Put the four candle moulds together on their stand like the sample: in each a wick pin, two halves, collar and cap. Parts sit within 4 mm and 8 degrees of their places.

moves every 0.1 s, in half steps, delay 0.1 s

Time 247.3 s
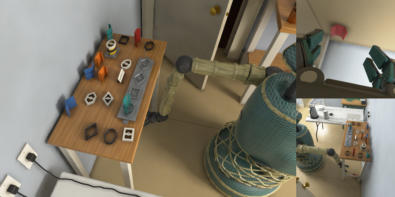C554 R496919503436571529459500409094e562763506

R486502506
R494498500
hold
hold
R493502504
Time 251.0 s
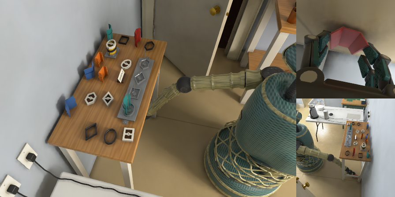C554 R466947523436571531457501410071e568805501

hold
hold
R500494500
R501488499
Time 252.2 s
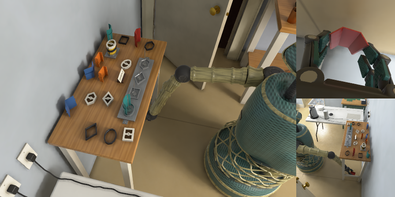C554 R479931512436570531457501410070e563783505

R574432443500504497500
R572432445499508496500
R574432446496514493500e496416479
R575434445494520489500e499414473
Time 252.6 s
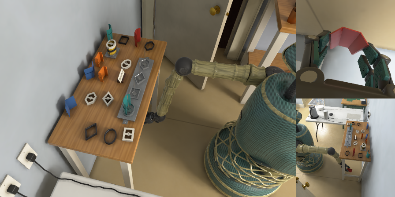C554 R495917500438572532454500411070e561763502

R575432445493524487500
R575432445492528486500
R575432445490530484500
R574432443490530484500e511418472
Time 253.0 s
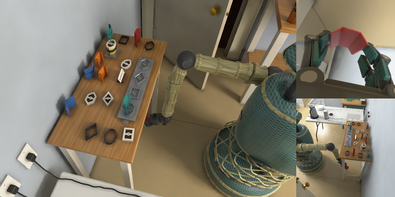C554 R511902488451579537439500421070e561744496

R572430445489530486500e516422484
R572430445487530487500e518424490
R571428443487530487500e521426496
R568426443487530487500e523430503
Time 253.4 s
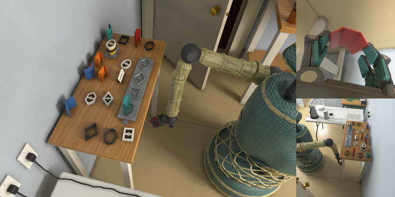C554 R527887476467586539424500435070e564727492

R568426443486530489500e525434511
R568424443484530490500e528436517
R565424443484530490500e530440521
R562422443484530490500e530442524
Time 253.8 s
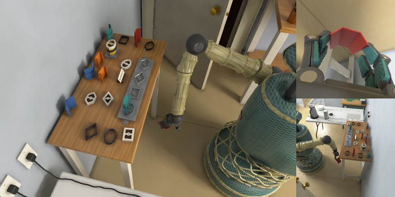C554 R541871464481592535412500453070e570712494

R562420443484530493500e533444530
R559418443484530493500e533448533
R557416443483530494500e537448537
R554414443483530494500
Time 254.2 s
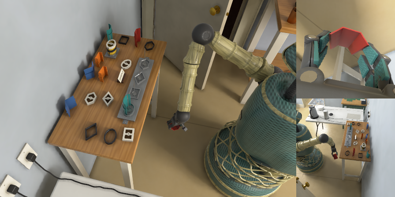C554 R554854452492596528404500473070e577700499

R550412445483530494500
R544410445482530496500e542452540
R542408446480530497500e545456542
R537404446482530499500e547454538
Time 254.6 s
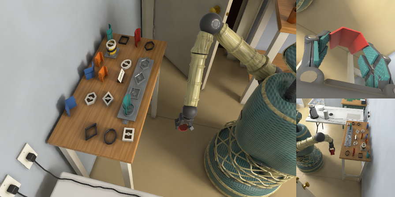C554 R564835440498599516400499495070e586688506

R530400448483528500500e548456537
R524398451483526500500
R517398455486522500500
R510400456489518500500e544464524
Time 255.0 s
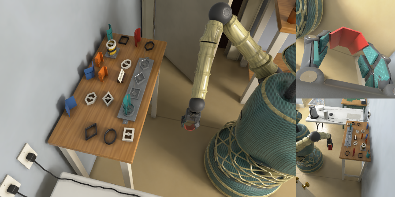C554 R571813430500600505401499514070e596678513

R501414465493512499500e534476520
R497430475496508499500e524484513
R496452482
R497470489
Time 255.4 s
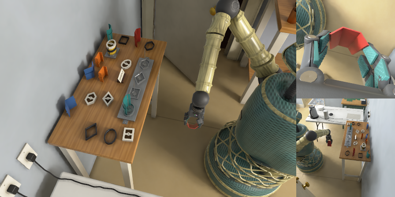C554 R571796423500600501402500522070e604672516

R497488494
hold
hold
R500500500
hold
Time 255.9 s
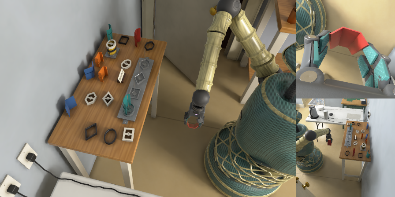C554 R571794422500600500402500522070e606670516

R500496500
R500490500e500492503
R500482500e500484503
R500478500e499476501
R500472500e500470500
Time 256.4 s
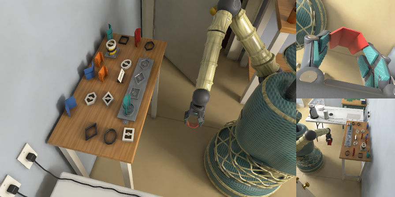C554 R571792422500600500402500522070e606669517

R500466500e500464500
R501458499e501460501
R501452499e503456503
R500448500e506454503
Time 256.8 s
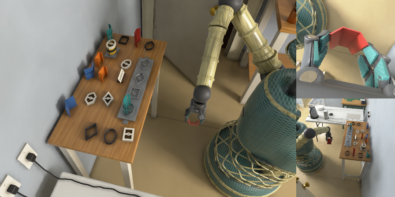C554 R571784422500600500402500522070e606662517

R500454500e503456503
R500458500e501458501
R499460499e500460500
R499462499e500462500
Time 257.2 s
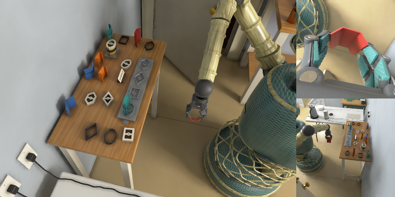C554 R571774422500600500402500522070e606652517

R500462500e500462500
R500462500e500460500
R500460500e500458500
R500462500e500460500
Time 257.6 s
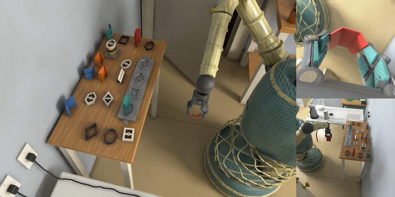C554 R571766422500600500402500522070e606644517

R501462499e500460500
R501462499e499460501
R500458500e501458501
R500458500e501460501
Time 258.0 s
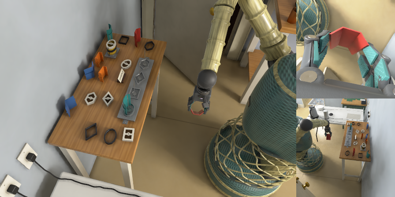C554 R571757422500600500402500522070e606635517

R500458500e501460501
R500460500e501460501
R500464500e499462501
R500464500e499462501
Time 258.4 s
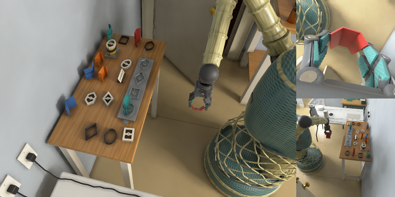C554 R571748422500600500402500522070e607627517

R500462500e500460500
R501460499e500460500
R501458499e500460500
R500460500e500460500
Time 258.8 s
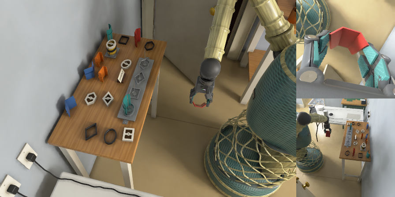C554 R571740422500600500402500522070e606618517

R500460500e500460500
R500460500e500460500
R499458499e501458501
R499458499e501458501
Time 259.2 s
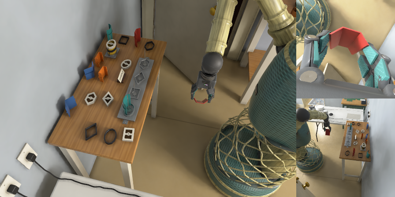C554 R571732422500600500402500522070e606610517

R501460499e500460500
R501464499e500460500
R500462500e501460501
R500460500e500462503
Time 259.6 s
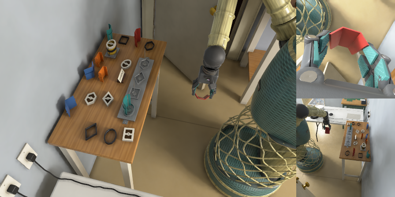C554 R571723422500600500402500522070e606601517

R500460500e500460503
R500460500e500460500
R500462500e500460500
R500460500e501460501
